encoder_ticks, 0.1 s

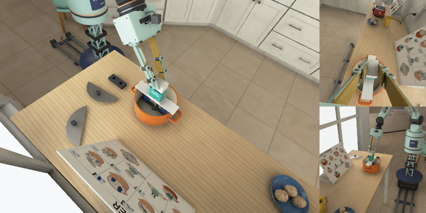R joints 26 47 92 60 13 96, 990 -392 1075, 58 -7 -81, 0 -100 9, 39. Torso joints 235. Base. Camera 1190 -725 1539, -23 45 -86, 78 61 12
2341,2581,3098,2735,2191,3144,39,235,0,0,2048

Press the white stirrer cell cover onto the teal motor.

2360,2587,3101,2858,2237,3030,0,235,0,0,2048
